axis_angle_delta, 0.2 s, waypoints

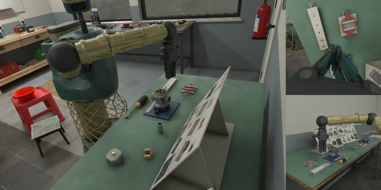R 690 -110 123, -1 1 -100, 86 -52 -1, 3. Camera 1047 -978 574, -46 73 -51, 88 46 -13

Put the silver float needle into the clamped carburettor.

position: 2.2 -5.3 2.5; rotation: -0.03 0.00 -1.00 18.8; gripper: 0.0
